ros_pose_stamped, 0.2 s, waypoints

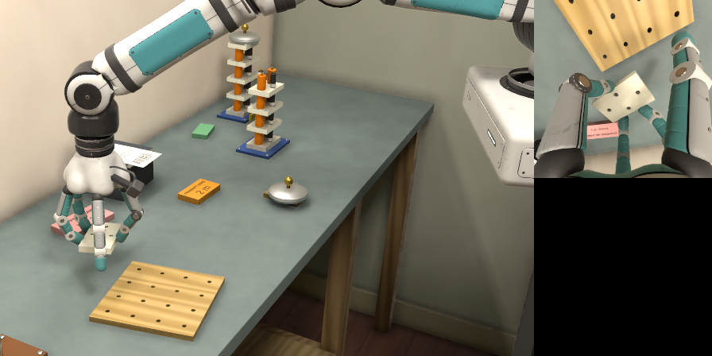R 762 99 67, 0 0 -100, 100 -2 0, 52, tips 0 -34 145, 98 -32 141, 19 28 145, -20 29 145, -97 -31 141. Camera 437 1116 673, 5 -90 -43, -100 -8 5
pose: {position: {x: 0.7624, y: 0.0994, z: 0.0671}, orientation: {x: 0.715, y: 0.699, z: -0.002, w: 0.001}}
gripper: {position: 0.0521}
thumb: {thumb_x: 0.0000, thumb_y: -0.0336, thumb_z: 0.1454}
index: {index_x: 0.0976, index_y: -0.0321, index_z: 0.1410}
middle: {middle_x: 0.0187, middle_y: 0.0280, middle_z: 0.1452}
ring: {ring_x: -0.0195, ring_y: 0.0289, ring_z: 0.1454}
little: {little_x: -0.0968, little_y: -0.0313, little_z: 0.1406}

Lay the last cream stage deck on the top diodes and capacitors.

pose: {position: {x: 0.7440, y: 0.0525, z: 0.0880}, orientation: {x: 0.703, y: 0.712, z: -0.003, w: -0.001}}
gripper: {position: 0.0381}
thumb: {thumb_x: 0.0000, thumb_y: -0.0068, thumb_z: 0.1315}
index: {index_x: 0.0931, index_y: -0.0305, index_z: 0.1439}
middle: {middle_x: 0.0067, middle_y: 0.0069, middle_z: 0.1352}
ring: {ring_x: -0.0060, ring_y: 0.0071, ring_z: 0.1345}
little: {little_x: -0.0918, little_y: -0.0302, little_z: 0.1436}
